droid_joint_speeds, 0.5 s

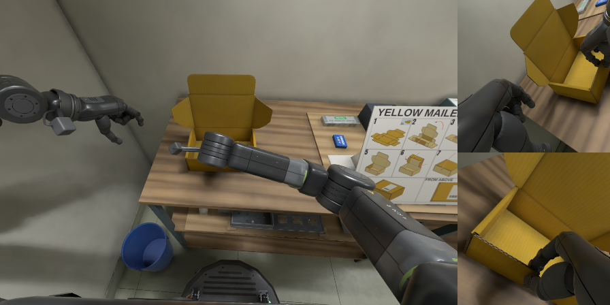R joints 56 8 -74 100 19 -98 77, 449 53 879, 0 0 -100, 100 -3 0, 0, tips 16 39 124, 21 51 125, 9 52 125, -10 42 56, -22 41 51. L joints 107 80 -108 116 94 -41 -3, 446 293 1023, 13 -10 -99, -79 60 -16, 39, tips 15 -9 125, 15 -84 126, 6 -43 74, -10 -40 66, -21 -39 60. Torso joints 318. Base. Head 2 50. Camera 79 5 1403, 62 2 -79, 3 -100 0

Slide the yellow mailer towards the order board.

[-0.01, 0.15, 0.02, 0.13, 0.03, 0.02, -0.01, 1.00, -0.003, 0.001, -0.002, 0.003, 0.008, 0.005, 0.000, 0.000, 0.000, 0.000, 0.000, 0.000, 0.000, 0.000, 0.000, 0.00, 0.00, 0.00, 0.00, 0.01, 0.00, 0.00, 0.59, 0.000, 0.000, 0.000, 0.000, 0.000, 0.000, 0.000, 0.000, 0.000, 0.000, 0.000, 0.000, 0.000, 0.000, 0.000, -0.002, 0.000, 0.000, 0.000, 0.00, 0.00]
